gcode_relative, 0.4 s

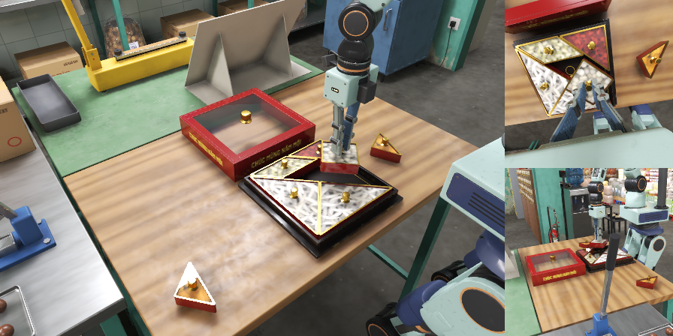R 348 166 125, 0 0 -100, 16 -99 0, 15. Camera -163 701 656, 66 -39 -64, -52 -85 -2

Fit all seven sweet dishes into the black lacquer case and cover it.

G91 G1 X0.0 Y-2.7 Z-2.5 A0.0 B0.0 C0.0 S0.1
